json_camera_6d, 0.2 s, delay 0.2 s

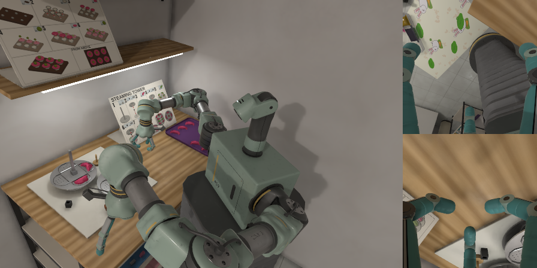R -300 70 1341, -15 81 56, -21 53 -82, 45, tips 0 -31 132, 26 16 133, -27 15 132. L -206 257 688, -12 83 55, -43 -54 72, 142, tips 0 82 147, 71 -41 147, -71 -41 147. Base. Camera 1721, 13 -83 -55
{"right": {"position": [-0.300, 0.070, 1.341], "rotation": [0.966, 0.244, -0.092, -0.212, 0.529, -0.822], "gripper": 0.045, "thumb": [0.000, -0.031, 0.132], "index": [0.026, 0.016, 0.133], "middle": [-0.027, 0.015, 0.132]}, "left": {"position": [-0.206, 0.257, 0.688], "rotation": [-0.892, 0.149, -0.426, -0.434, -0.542, 0.720], "gripper": 0.142, "thumb": [0.000, 0.082, 0.147], "index": [0.071, -0.041, 0.147], "middle": [-0.071, -0.041, 0.147]}, "base": [0.000, 0.000, 0.000]}

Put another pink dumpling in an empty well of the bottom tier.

{"right": {"position": [-0.233, 0.019, 1.450], "rotation": [0.644, 0.488, -0.589, -0.754, 0.276, -0.596], "gripper": 0.046, "thumb": [0.000, -0.030, 0.132], "index": [0.026, 0.015, 0.133], "middle": [-0.027, 0.015, 0.132]}, "left": {"position": [-0.206, 0.257, 0.688], "rotation": [-0.892, 0.149, -0.426, -0.434, -0.541, 0.720], "gripper": 0.142, "thumb": [0.000, 0.082, 0.147], "index": [0.071, -0.041, 0.147], "middle": [-0.071, -0.041, 0.147]}, "base": [0.000, 0.000, 0.000]}
